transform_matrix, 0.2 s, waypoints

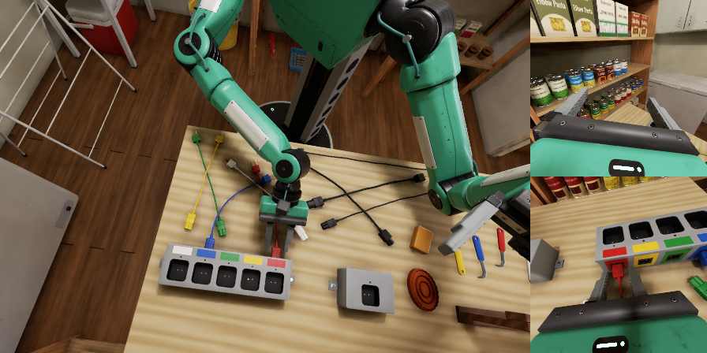R 556 383 48, 57 52 -63, 67 -74 0, 36. L 493 554 452, 99 -10 -7, -11 -97 -21, 110. Camera 674 366 688, -32 -20 -93, -74 66 11
right matrix: 0.470 0.670 0.575 0.556 0.419 -0.742 0.523 0.383 0.777 -0.005 -0.630 0.048; gripper: 0.036
left matrix: 0.049 -0.109 0.993 0.493 -0.221 -0.970 -0.096 0.554 0.974 -0.215 -0.072 0.452; gripper: 0.110

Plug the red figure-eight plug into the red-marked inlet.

right matrix: 0.471 0.670 0.574 0.538 0.420 -0.742 0.523 0.366 0.776 -0.005 -0.631 0.076; gripper: 0.076
left matrix: 0.048 -0.109 0.993 0.493 -0.223 -0.970 -0.096 0.553 0.974 -0.216 -0.071 0.452
